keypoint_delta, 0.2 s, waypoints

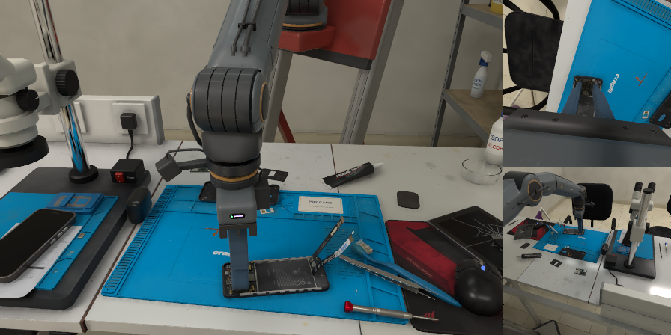R -27 432 458, 1 100 1, -8 0 100, 27. Camera 452, -1 48 88, 100 2 0

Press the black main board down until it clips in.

R500505500
